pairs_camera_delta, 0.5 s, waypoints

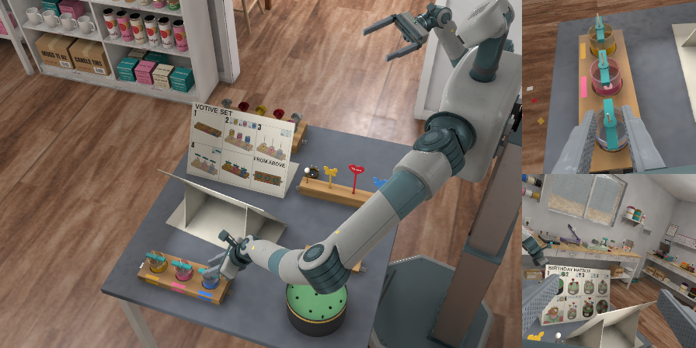R 401 -447 1867, -88 43 -19, -47 -75 46, 128. L -168 309 1773, -58 35 73, 34 -72 61, 34. Base. Camera 1634, -6 -66 -75

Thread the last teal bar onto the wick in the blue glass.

R: position x=+1 y=+0 z=+0 rotation rx=+0.0 ry=+0.0 rz=+0.1 | L: position x=+52 y=-52 z=-92 rotation rx=+0.0 ry=+0.0 rz=+0.0 grip=+28 | base forward=+0 left=+0 turn_left=+0.0
